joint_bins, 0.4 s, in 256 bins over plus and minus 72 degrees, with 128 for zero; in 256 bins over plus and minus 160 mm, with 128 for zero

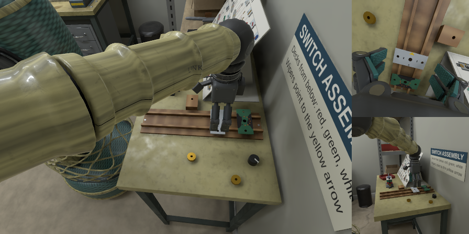R joints 128 41 51 108 -66 -72 57, 707 -195 63, -1 0 -100, 7 100 0, 108. Torso joints 426. Camera 643 -550 521, -11 59 -80, 99 7 -8

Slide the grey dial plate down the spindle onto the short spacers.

126 128 127 129 126 130 127 246 128
